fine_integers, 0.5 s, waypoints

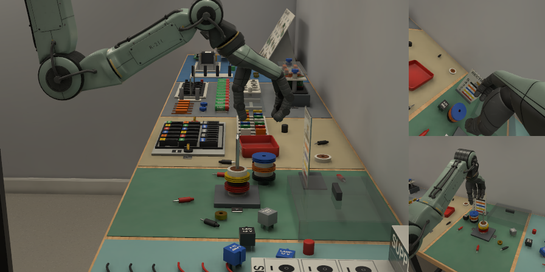R 559 -33 178, 1 0 -100, 100 4 1, 57, tips 20 18 149, 27 94 150, 5 94 150, -16 94 145. Camera 320 -1326 515, 8 95 -29, 100 -9 0
55907,-3298,17843,21761,22616,126,5726,1955,1803,14884,2722,9433,15008,512,9445,15028,-1612,9389,14523

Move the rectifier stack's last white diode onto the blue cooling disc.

49941,-10119,18101,19319,24755,155,5315,1964,1984,14841,2722,9233,15008,512,9245,15028,-1613,9302,14523
